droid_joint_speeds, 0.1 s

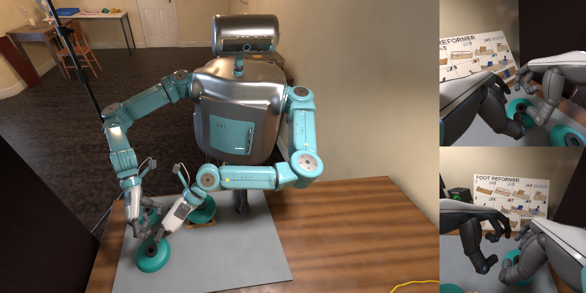R joints 76 46 -71 97 69 -45 59, 590 -117 967, -4 59 -81, 100 7 0, 31, tips 16 15 108, 16 78 108, 6 44 74. L joints 86 12 -85 85 43 -54 100, 587 -103 967, 3 -58 -81, -100 -6 1, 31, tips 15 -15 108, 16 -79 108, 6 -43 74. Torso joints 282. Base. Camera 820 150 1566, -71 -21 -67, -29 96 1

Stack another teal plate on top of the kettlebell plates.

[-0.21, -0.29, -0.05, -0.88, 0.44, 0.38, -0.87, 0.67, 0.000, 0.000, 0.000, 0.000, 0.000, 0.000, 0.000, 0.000, 0.000, -0.27, -0.48, -0.08, -1.10, 0.01, 0.60, -0.39, 0.68, 0.000, 0.000, 0.000, 0.000, 0.000, 0.000, 0.000, 0.000, 0.000, 0.005, 0.000, 0.000, 0.00]
